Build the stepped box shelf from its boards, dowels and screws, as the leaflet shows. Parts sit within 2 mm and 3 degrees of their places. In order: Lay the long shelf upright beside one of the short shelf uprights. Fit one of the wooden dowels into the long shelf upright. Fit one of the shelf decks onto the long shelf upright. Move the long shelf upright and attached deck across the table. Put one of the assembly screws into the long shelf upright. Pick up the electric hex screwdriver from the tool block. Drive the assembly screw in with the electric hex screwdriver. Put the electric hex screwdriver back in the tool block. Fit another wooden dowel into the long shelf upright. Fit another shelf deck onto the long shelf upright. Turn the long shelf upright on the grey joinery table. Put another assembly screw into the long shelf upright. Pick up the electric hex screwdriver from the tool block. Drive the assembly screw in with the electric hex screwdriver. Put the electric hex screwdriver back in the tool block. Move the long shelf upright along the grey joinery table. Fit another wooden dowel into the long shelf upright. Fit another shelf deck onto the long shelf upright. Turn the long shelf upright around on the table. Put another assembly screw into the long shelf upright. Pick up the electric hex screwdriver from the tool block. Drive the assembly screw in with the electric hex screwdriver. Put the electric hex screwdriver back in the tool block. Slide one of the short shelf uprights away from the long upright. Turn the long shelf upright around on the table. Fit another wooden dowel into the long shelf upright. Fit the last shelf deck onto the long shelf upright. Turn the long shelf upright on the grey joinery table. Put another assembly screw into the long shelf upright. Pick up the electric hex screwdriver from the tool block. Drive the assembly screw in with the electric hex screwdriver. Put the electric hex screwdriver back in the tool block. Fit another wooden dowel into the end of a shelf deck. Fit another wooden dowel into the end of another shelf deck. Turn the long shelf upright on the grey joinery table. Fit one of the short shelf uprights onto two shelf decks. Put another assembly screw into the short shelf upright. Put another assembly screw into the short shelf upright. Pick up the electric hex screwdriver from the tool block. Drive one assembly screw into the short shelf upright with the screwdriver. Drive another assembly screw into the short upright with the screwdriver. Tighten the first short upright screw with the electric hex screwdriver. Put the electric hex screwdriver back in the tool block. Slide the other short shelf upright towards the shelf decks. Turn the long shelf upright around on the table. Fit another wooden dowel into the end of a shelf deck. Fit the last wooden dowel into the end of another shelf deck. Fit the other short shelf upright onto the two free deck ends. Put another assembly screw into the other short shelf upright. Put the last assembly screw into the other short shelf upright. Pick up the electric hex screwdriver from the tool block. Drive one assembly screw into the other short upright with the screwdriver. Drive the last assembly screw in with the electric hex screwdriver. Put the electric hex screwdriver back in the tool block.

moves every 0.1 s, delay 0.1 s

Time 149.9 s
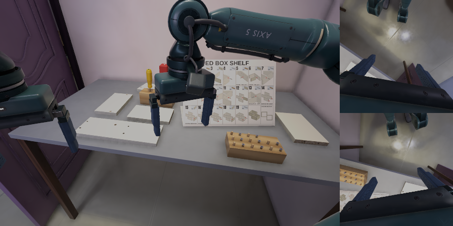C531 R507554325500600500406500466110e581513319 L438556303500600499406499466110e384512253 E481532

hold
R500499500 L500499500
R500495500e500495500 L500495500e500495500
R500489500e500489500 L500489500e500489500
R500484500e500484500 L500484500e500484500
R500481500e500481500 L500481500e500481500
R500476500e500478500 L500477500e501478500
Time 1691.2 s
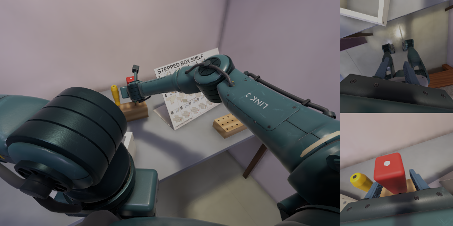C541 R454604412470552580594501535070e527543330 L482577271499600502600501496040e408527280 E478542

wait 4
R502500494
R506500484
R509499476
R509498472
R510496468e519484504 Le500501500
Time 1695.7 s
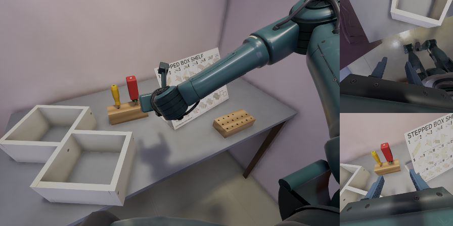C541 R484580363470552580594500535070e566515330 L414569260500600502600500495050e370529200 E478542

L500500500
hold
hold
hold
hold
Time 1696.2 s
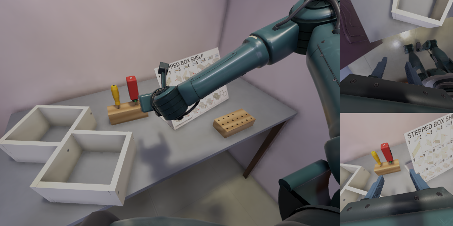C541 R484580363470552580594500535070e566515330 L414569260499600502600501496050e370529200 E478542

hold
hold
hold
hold
hold
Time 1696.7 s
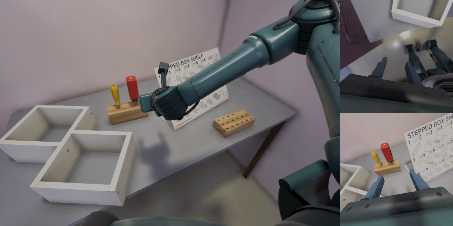C541 R484580363470552580594500535070e566515330 L414569260499600502600501496050e370529200 E478542

done
